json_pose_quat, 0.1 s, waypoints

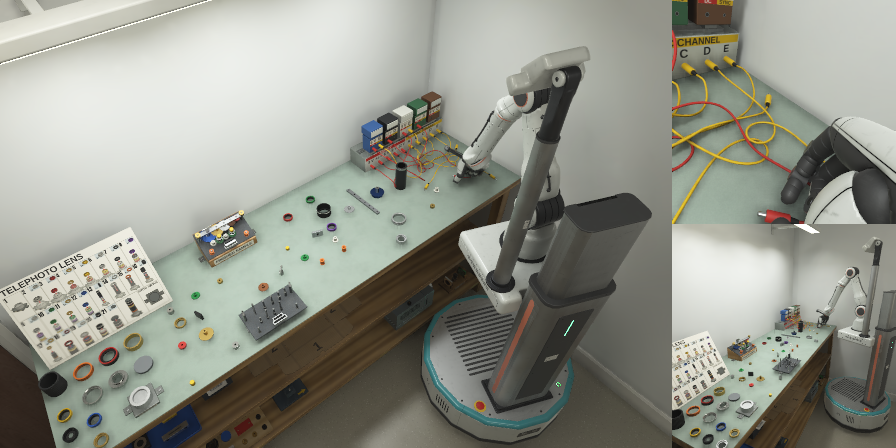R 563 5 822, 22 20 -96, 68 -73 0, 7, tips 24 47 154, 25 87 156, 9 63 99, -14 58 89, -30 55 80. Base. Camera -786 791 2110, 69 -11 -72, -23 -97 -7
{"arm": {"position": [0.563, 0.005, 0.822], "rotation": [0.055, -0.920, -0.362, -0.140], "gripper": 0.007, "thumb": [0.024, 0.047, 0.154], "index": [0.025, 0.087, 0.156], "middle": [0.009, 0.063, 0.099], "ring": [-0.014, 0.058, 0.089], "little": [-0.030, 0.055, 0.080]}, "base": [0.000, 0.000, 0.000]}

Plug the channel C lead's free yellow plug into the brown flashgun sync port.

{"arm": {"position": [0.560, 0.002, 0.833], "rotation": [0.052, -0.920, -0.361, -0.139], "index": [0.025, 0.086, 0.156], "middle": [0.009, 0.063, 0.104], "ring": [-0.014, 0.057, 0.093], "little": [-0.030, 0.056, 0.083]}}
